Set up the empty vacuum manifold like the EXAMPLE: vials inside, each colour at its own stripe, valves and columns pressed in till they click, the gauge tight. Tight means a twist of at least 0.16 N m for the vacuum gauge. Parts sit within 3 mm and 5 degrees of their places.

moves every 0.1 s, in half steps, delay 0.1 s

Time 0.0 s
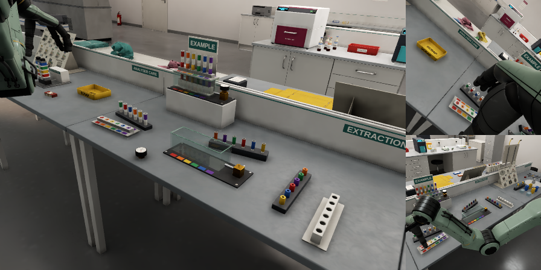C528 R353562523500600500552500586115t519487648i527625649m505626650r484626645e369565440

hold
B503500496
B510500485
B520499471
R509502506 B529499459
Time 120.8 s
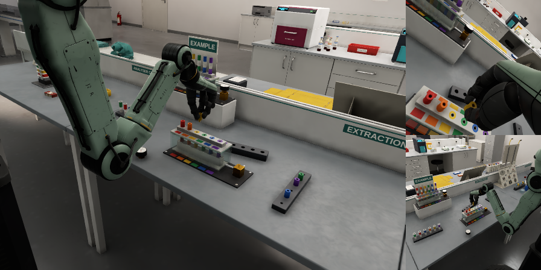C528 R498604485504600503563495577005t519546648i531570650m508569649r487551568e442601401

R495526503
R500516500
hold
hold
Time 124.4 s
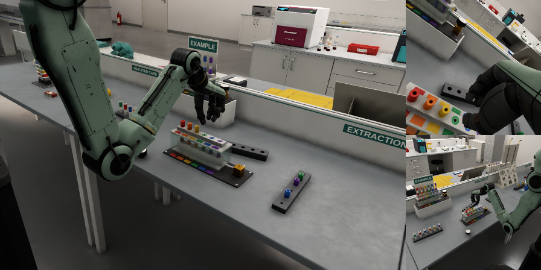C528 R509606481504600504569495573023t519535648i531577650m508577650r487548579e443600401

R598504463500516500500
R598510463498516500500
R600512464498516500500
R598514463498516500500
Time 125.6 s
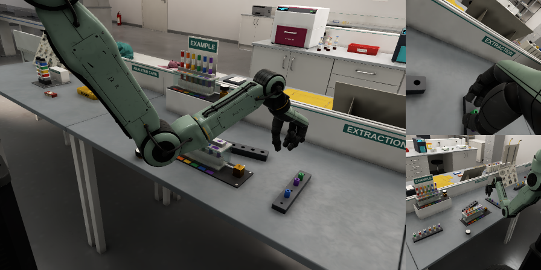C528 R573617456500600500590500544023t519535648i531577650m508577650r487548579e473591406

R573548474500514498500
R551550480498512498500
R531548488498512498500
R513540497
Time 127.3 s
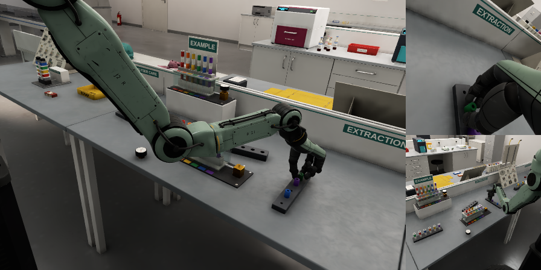C528 R588640450500600500595500532016t519538648i531573650m508574650r487548579e481587405

R500500500t500504500i500495500m500496500
R500500500t500504500i500495500m500496500
R500494500t500501500i500499500m501500500
R500488500t501508497i499496498m500497498r500500499
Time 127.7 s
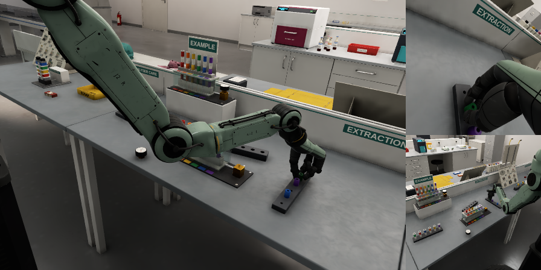C528 R588640450500600500595500532009t519541649i531568650m508571650r487548579e481587405

R500478500t502517494i498492496m499493496r500500496
R498468500t502522492i497489496m499490495
R493458503500496500500t502519493r500500496
R484452507500492500500m500490496r500500497
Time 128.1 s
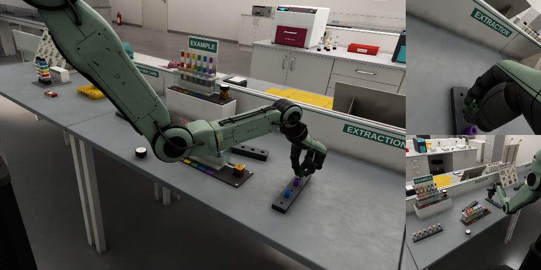C528 R588635450500600500595500532005t520545648i531567650m507570649r487548576e481587405

R465446513500490500500i498489496r500500497
R444442521500486500500r500501497
R427444526500484500500r500501497
R418450530500484500500
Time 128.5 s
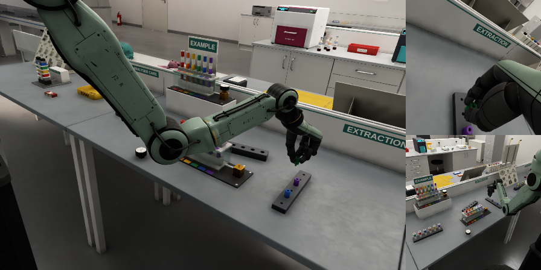C528 R580623453501600500592499540005t520545648i531567650m508570649r487549572e477589405

R414456531500484502500t501518493r500501497
R411462532502484502500
R409466534502484500500
R407468534500484500500r500502499
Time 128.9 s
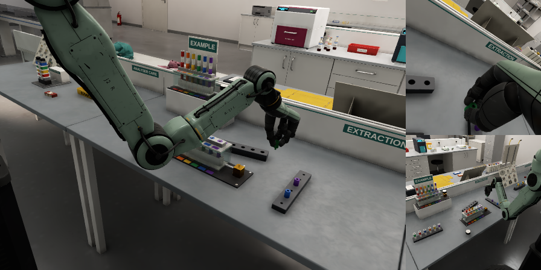C528 R562613460503600501586497550004t520545648i531567650m508570649r487550568e468593405

R405470533500484502500
R405474533502482502500
R407478534502482502500
R405482535500484502500
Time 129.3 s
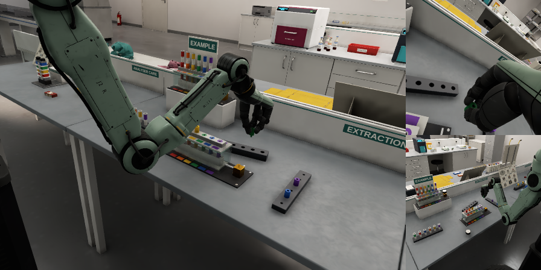C528 R541606467504600502579496561004t520545647i531567650m508570649r487552567e458597404

R405486535500484502500
R405488535502482500500
R407494534502482500500
R414500531502482502500
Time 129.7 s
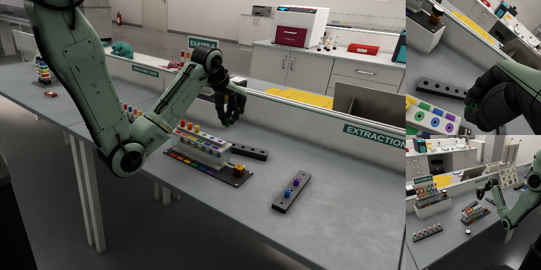C528 R520602475504600503571495570004t520545647i531567650m508570649r487552567e450599403

R432512524502482502500
R452524516502484502500
R476528509
R493528503
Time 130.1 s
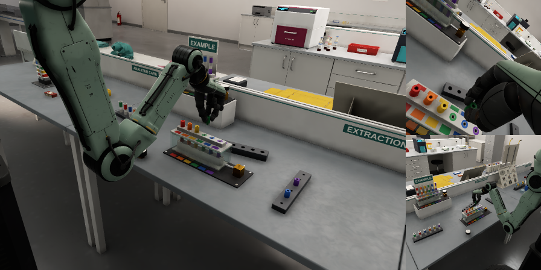C528 R505604480504600504561495579004t520545647i531567650m508570649r487552567e443601400

R500516500500498500500
hold
R500500500
hold
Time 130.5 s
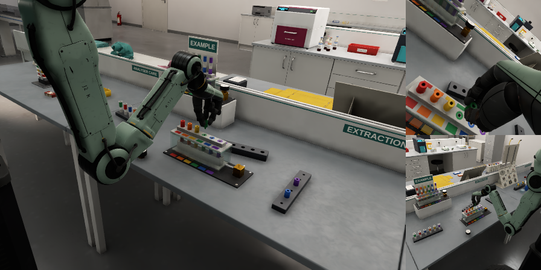C528 R504608480503600504560495580004t520545647i531567650m508570649r487552567e441601398

R500502500
R498514500504500501500
R496524499508500500500
R496522499t500517494m499489495
R498516498
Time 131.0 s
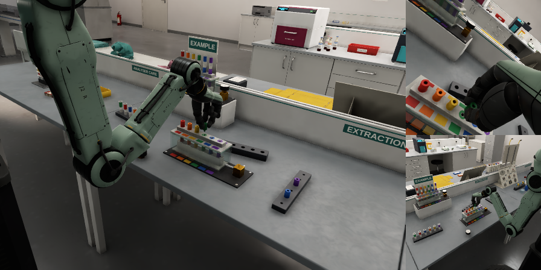C528 R504611481503600508560492580004t520545647i531567650m508570649r487552567e439601395

R502514500
R502512500
R500512500
R500512500
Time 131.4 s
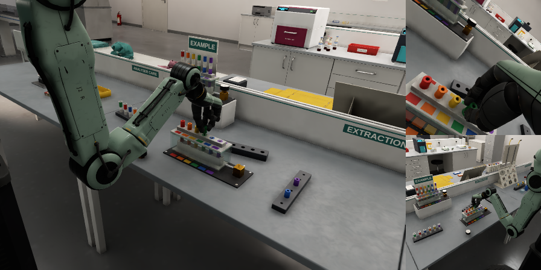C528 R504614481503600508560492579004t519545648i531567650m507569649r487552567e437602394

R500516500
R500522500
R500526500
R500528500
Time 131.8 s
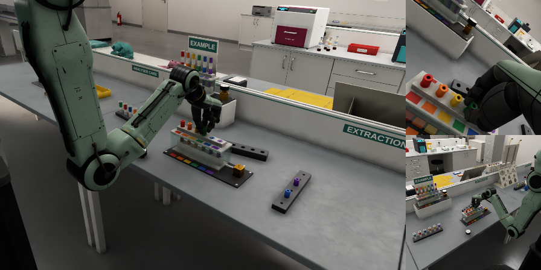C528 R504616481504600509560491579004t519545648i531566650m507569649r487552567e437602393

R500532500t503519493m500491496
R500530500
R500528500
hold
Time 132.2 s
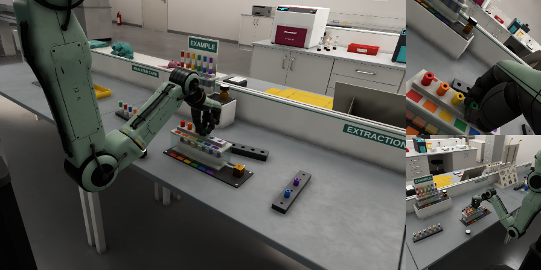C528 R504617480504599509560490579004t519545647i531566650m507569649r487552567e436602392

hold
R500518500t501510497i499495498m500495498
R500508500t500501500i500500501m500500501
R502506500t500499500i500501500m500501500
hold
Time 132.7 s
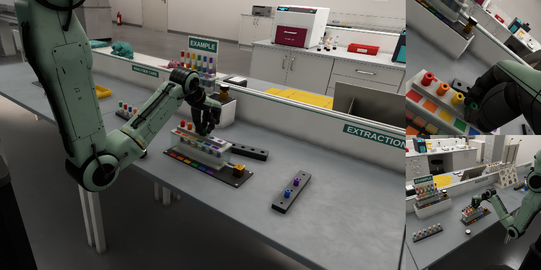C528 R504617480504600508560491579006t519544648i531567650m507570649r487552567e436602392

R500504500t500500499i500501499
R500498500t500499500i500501500m500502500
R500490500t500495500i500505500m500505500r500500501
R500482500t500492501i500510500m501508501r500498505
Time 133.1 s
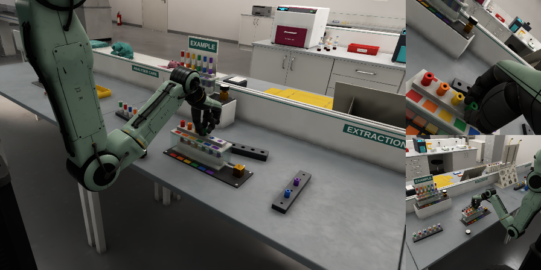C528 R504616480503600508560492579010t519542648i531569650m507572649r487552567e436602392

R500468500t500494501r500499506
R502460498i500504500m501502501r500499506
R517460487m500499500r500499506
R537468471498500502500r500498505
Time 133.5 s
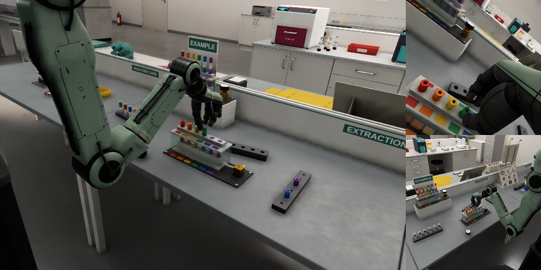C528 R504609480504600508560491579024t519535649i531578650m508578650r487550574e439602395

R559480453m500499500r500498504
R576492440498500502500
R581502435
R581506435496500501500
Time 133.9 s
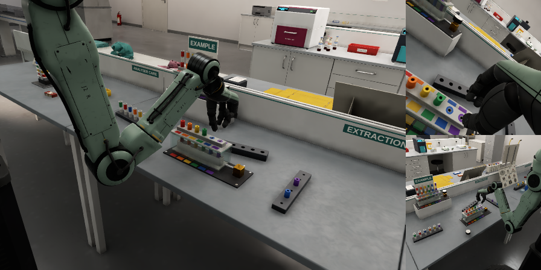C528 R518606469502600507560493580023t519535649i531577650m508577650r487548579e445601397

R581512435
R583516436496500501500
R581520435
R579520435496500499500
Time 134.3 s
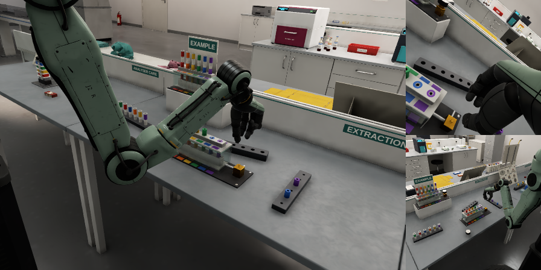C528 R536609454501600504560496580023t519535649i531577650m508577650r487548579e454599397

R579524437496500499500
R578528439
R578534439496500499500
R576538438
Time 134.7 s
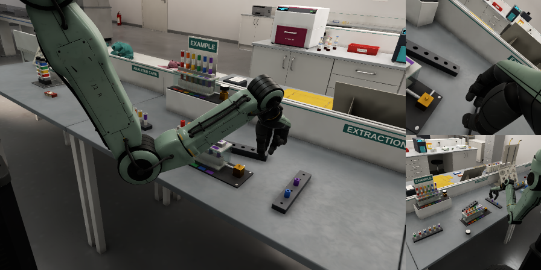C528 R554614440500600503560498580023t519535649i531577650m508577650r487548579e464596394

R569544443496500499500
R559548451
R542550468
R525550481
